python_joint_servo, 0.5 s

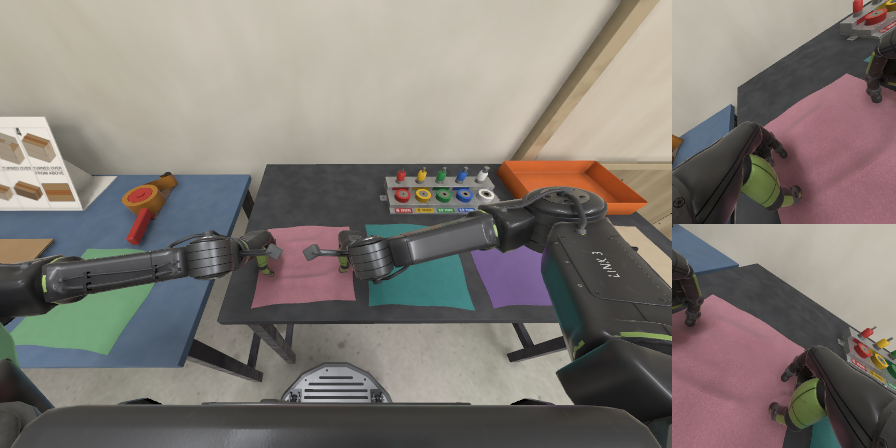R joints 79 27 -106 123 -149 80 -71, 403 -14 865, 0 15 -99, 100 2 1, 20, tips 16 22 124, 15 71 125, 6 43 67, -10 40 60, -21 40 54. L joints 64 61 -90 132 29 -66 86, 402 169 865, 0 -16 -99, -100 1 0, 29, tips 15 -13 125, 16 -70 125, 6 -43 71, -10 -40 64, -21 -39 57. Torso joints 423. Base. Head 0 50. Camera 98 1 1387, 64 0 -77, 0 -100 0
right.servo_j([1.378, 0.467, -1.844, 2.144, -2.597, 1.388, -1.238])
right.gripper.move(0.020)
right.move_thumb(0.016, 0.022, 0.124)
right.move_index(0.015, 0.071, 0.125)
right.move_middle(0.006, 0.043, 0.067)
right.move_ring(-0.010, 0.040, 0.060)
right.move_little(-0.021, 0.040, 0.054)
left.servo_j([1.115, 1.057, -1.571, 2.303, 0.502, -1.151, 1.504])
left.gripper.move(0.029)
left.move_thumb(0.015, -0.013, 0.125)
left.move_index(0.016, -0.070, 0.125)
left.move_middle(0.006, -0.043, 0.071)
left.move_ring(-0.010, -0.040, 0.064)
left.move_little(-0.021, -0.039, 0.057)
torso.move(0.423)
base.move(0.000, 0.000, 0.000)
head.move(0.001, 0.880)

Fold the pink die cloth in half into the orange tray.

right.servo_j([1.376, 0.466, -1.846, 2.144, -2.603, 1.390, -1.236])
right.gripper.move(0.031)
right.move_thumb(0.015, 0.014, 0.124)
right.move_index(0.015, 0.076, 0.125)
right.move_middle(0.006, 0.044, 0.074)
right.move_ring(-0.010, 0.040, 0.066)
right.move_little(-0.021, 0.039, 0.059)
left.servo_j([1.111, 1.057, -1.572, 2.303, 0.491, -1.150, 1.509])
left.gripper.move(0.026)
left.move_thumb(0.014, -0.019, 0.124)
left.move_index(0.015, -0.076, 0.125)
left.move_middle(0.006, -0.043, 0.075)
left.move_ring(-0.010, -0.040, 0.066)
left.move_little(-0.021, -0.039, 0.060)
head.move(0.002, 0.879)
